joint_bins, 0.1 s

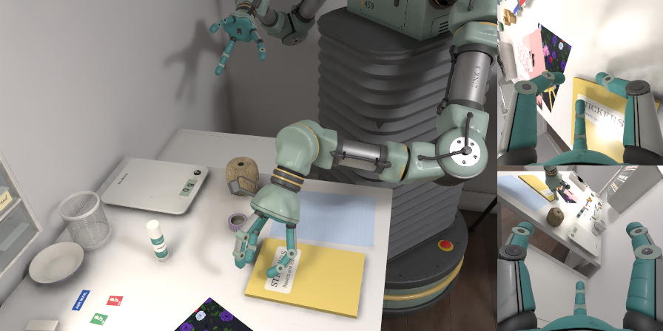R joints 2 40 9 139 -125 69 -129, 431 -188 325, 65 71 -27, 76 -64 13, 142, tips 0 -82 147, 71 41 147, -71 41 147. L joints 43 35 -45 92 41 -96 138, 660 331 159, 65 30 -70, -11 -87 -48, 54, tips 0 35 147, 30 -17 147, -30 -17 147. Torso joints 290. Camera 872 837 811, -32 -72 -61, -88 47 -9

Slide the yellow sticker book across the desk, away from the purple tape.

128 128 128 128 128 128 128 255 128 128 128 128 128 128 128 128 128 128 128 126 127 126 131 129 97 128 128 128 128 128 128 128 128 128 128
